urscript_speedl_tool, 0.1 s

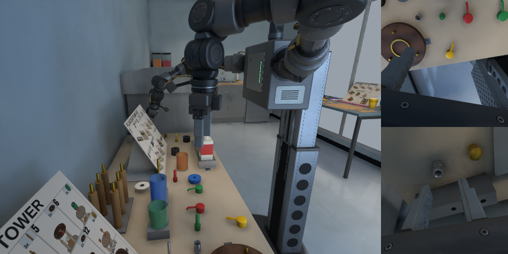R -264 381 1299, -23 97 0, -1 0 -100, 36. L 33 185 519, 0 100 0, 29 0 96, 78. Base. Camera 486, 0 29 96, 100 1 0

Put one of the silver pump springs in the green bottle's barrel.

speedl(in_tool([-0.005, -0.032, 0.073, 0.04, -0.03, -0.01]), a=5) # right
rq_move(172) # right
speedl(in_tool([0.000, 0.000, 0.000, 0.00, 0.00, 0.00]), a=5) # left
rq_move(75) # left
set_base([0.000, 0.000, 0.00])
